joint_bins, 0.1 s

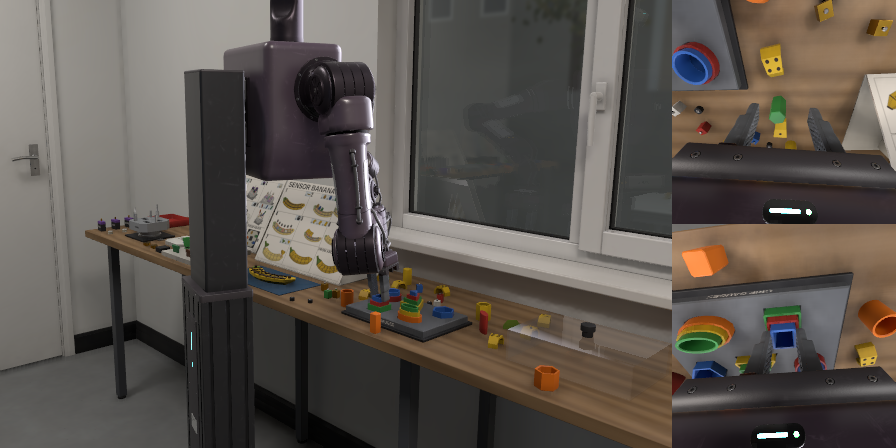R joints 2 9 -56 100 -5 -85 46, 324 58 62, 17 5 -98, -28 96 0, 27. L joints 60 59 -93 110 -60 -32 143, 403 240 94, 17 2 -98, -16 99 -1, 57. Torso joints 826. Base. Camera -483 -1344 556, 43 88 -19, 90 -44 1

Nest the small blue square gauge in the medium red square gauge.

128 128 128 128 128 128 128 97 128 128 128 128 128 128 128 133 128 128 128 128
